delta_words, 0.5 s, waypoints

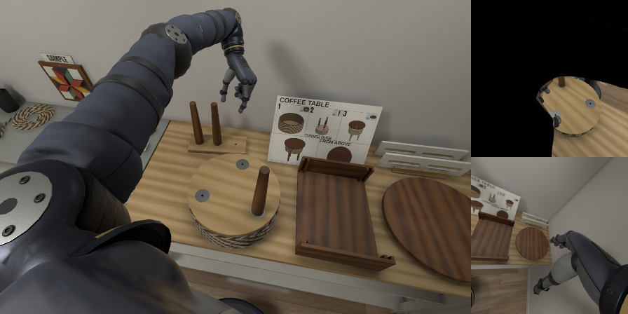R 478 193 54, 0 100 0, 60 0 80, 96, tips 15 -12 123, 21 106 124, 4 106 125, -13 107 122, -28 104 102. L -10 431 548, -29 91 -31, -73 0 69, 38, tips 15 -10 124, 15 -83 125, 6 -44 74, -10 -40 66, -21 -39 59. Base. Head 37 52. Camera 1643, 0 78 62, 100 0 0

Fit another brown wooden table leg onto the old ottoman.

R near 1t500500500 L left 18 down 18 away 44 tipaway 7 ccw 39 tipright 3 close 1t500500500i500500500m500500499r500500500l500501500 B500500500 E500500
